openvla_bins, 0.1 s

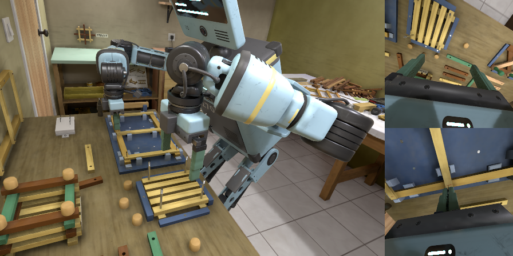R -291 -8 905, -9 87 48, 41 47 -78, 2. L -30 67 515, -11 89 45, 56 43 -71, 110. Base. Camera 505, 11 -89 -45

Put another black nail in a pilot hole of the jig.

128 131 129 128 128 128 0 128 128 128 128 128 128 255 128 128 128
